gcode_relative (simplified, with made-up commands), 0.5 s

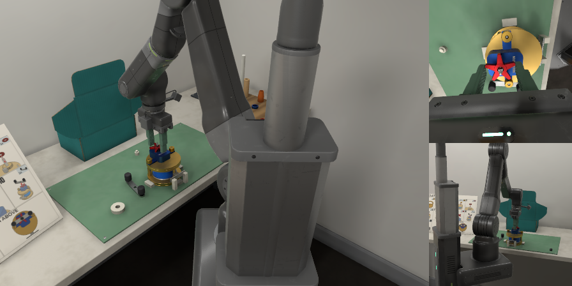R 389 265 111, 0 0 -100, -66 -75 0, 49. Base. Camera -548 95 703, 85 -1 -53, 0 -100 2

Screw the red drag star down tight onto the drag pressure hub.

G91 G1 X0.0 Y0.0 Z0.0 A0.1 B0.2 C-30.9 S38.0
